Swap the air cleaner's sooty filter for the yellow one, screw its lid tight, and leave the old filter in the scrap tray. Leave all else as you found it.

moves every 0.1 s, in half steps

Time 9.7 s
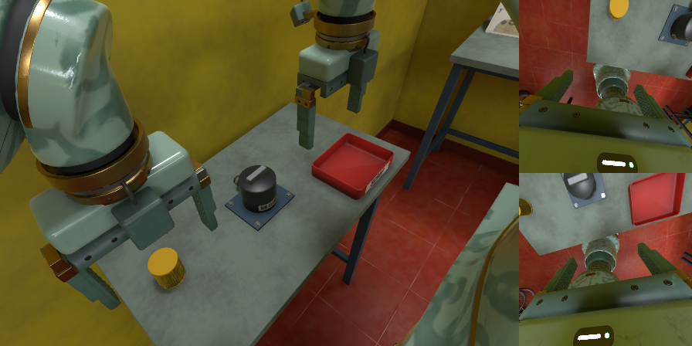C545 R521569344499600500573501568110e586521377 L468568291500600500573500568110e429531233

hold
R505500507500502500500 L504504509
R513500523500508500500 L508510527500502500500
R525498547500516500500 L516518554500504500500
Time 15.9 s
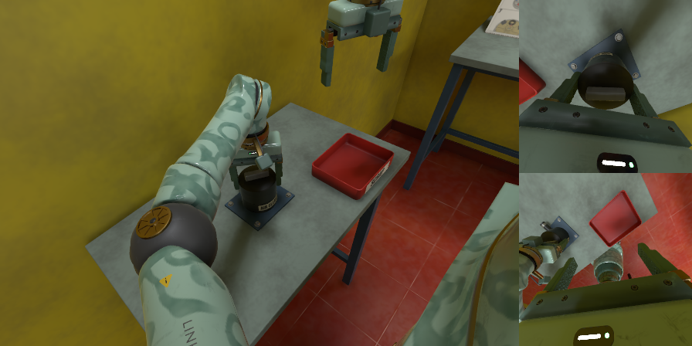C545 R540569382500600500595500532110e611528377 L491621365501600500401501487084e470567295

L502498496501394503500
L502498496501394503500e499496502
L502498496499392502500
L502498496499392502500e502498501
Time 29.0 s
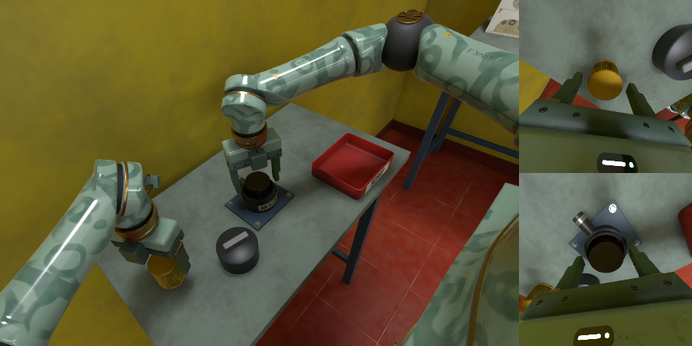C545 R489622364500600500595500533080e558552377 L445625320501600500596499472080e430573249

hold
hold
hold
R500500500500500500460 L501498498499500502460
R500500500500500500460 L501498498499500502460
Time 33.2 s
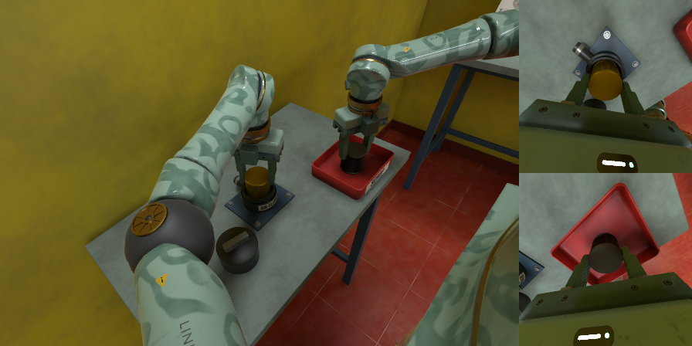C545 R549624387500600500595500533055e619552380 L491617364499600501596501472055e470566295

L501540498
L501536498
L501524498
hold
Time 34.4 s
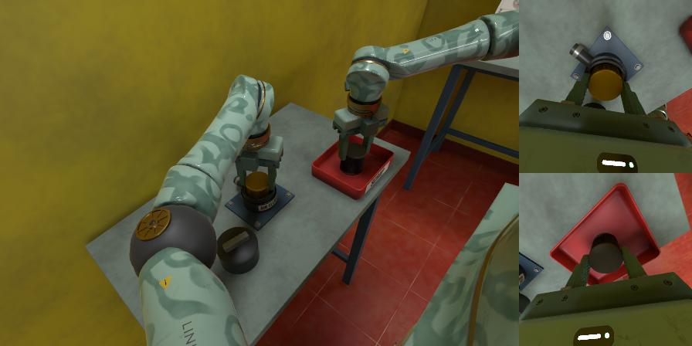C545 R549624387500600500595500533055e619552380 L491621365499600501596501472055e470568294

hold
R501512498500500500530 L501496498500500500540
L501496498500500500540
L501496498498500499540
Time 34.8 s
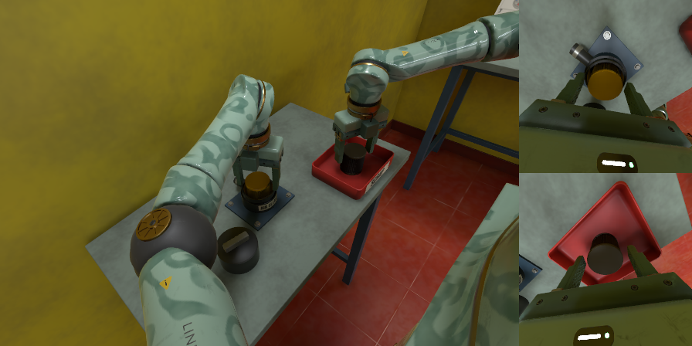C545 R549626387500600500595500533086e619553380 L491621364499600501596501472088e470568294

L501498498498500499512
hold
hold
R500492500 L500492500
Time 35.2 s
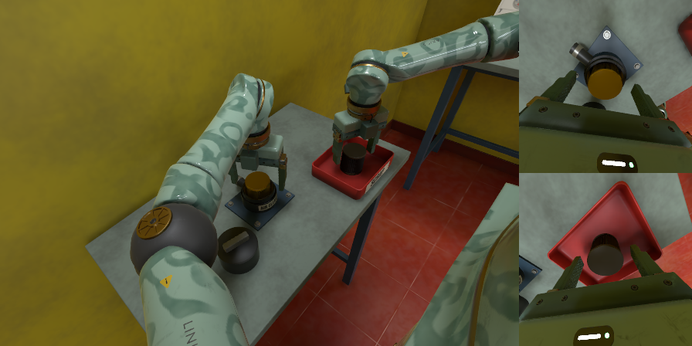C545 R549626387500600500595500533085e619553380 L491621364500600500596500472100e470567295

R500478500 L500478500
R501454498 L499458493
R504428497 L496436482500502500500
R511414501 L487446461500506500500
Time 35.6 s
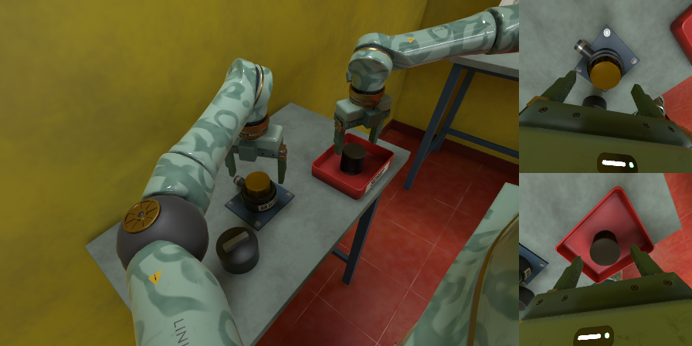C545 R549616387500600500595500533085e621550379 L490612363500600500596500472100e468562294

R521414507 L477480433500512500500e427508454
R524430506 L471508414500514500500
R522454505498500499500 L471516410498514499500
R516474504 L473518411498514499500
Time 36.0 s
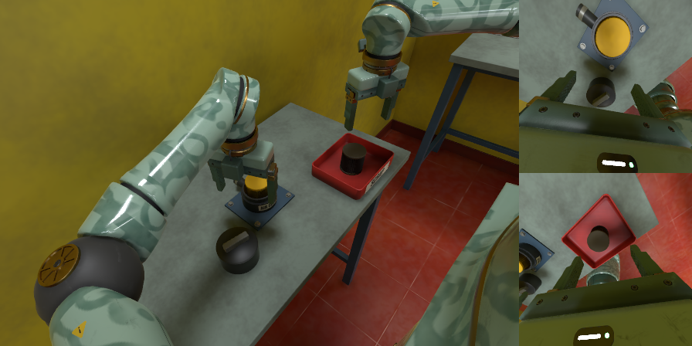C545 R554601389500600500595500533085e626546376 L484610346499600501593501463100e451565282

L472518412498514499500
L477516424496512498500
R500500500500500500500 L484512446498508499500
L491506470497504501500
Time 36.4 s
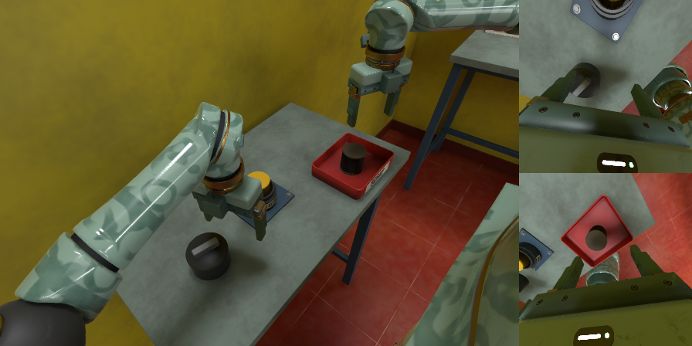C545 R555600389500600500595500533085e626546376 L480613332500600501589500455100e440568269

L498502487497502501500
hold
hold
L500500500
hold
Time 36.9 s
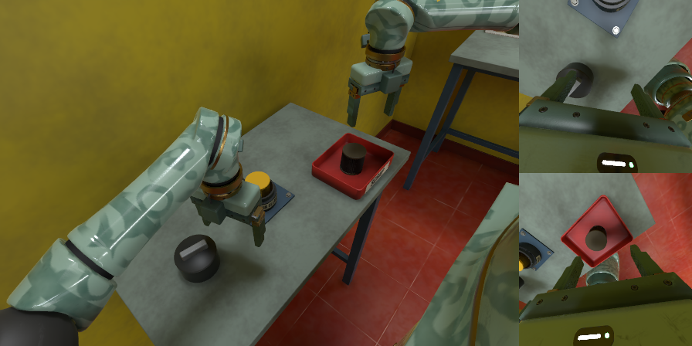C545 R555600389500600500595500533085e626546376 L479614329500600500589500454100e440568269

hold
L481502497500500500510
L461508493
L434514487
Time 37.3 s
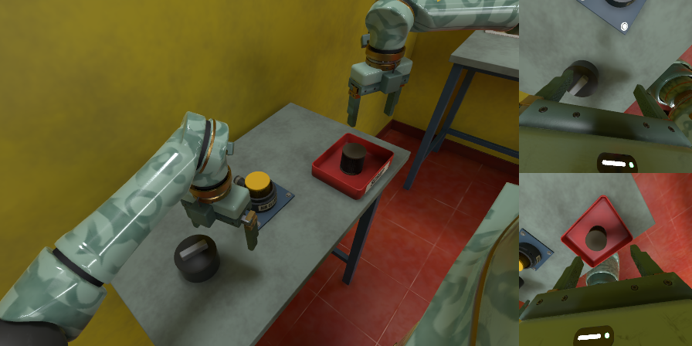C545 R555600389500600500595500533085e626546376 L473615328500600500589500454110e438568266

L415522486
L425546487
L451570490
L478566495500500500500
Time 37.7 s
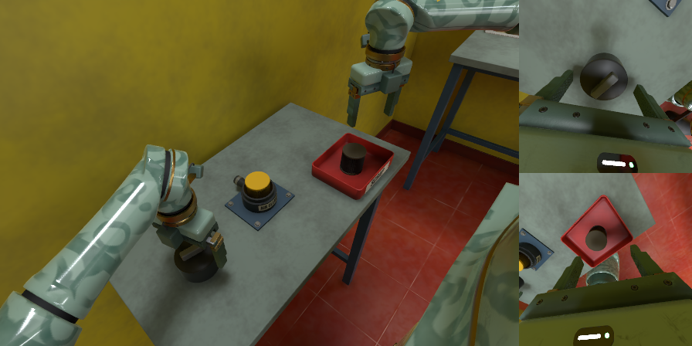C545 R555600389500600500595500533085e626546376 L459627326500600500589500454110e434573258

L495546497
R501498498 L501524498
hold
hold
hold
